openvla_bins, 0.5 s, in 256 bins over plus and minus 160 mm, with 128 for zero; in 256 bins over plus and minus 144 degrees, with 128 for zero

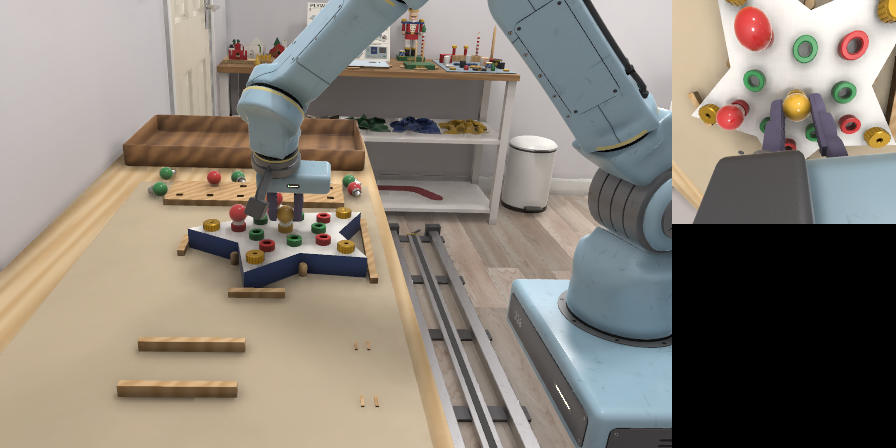R -89 -18 931, -5 73 68, 100 4 3, 25. Base. Camera 1181, 3 -92 -38

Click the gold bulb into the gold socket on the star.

126 122 126 128 128 128 117 128 128 128
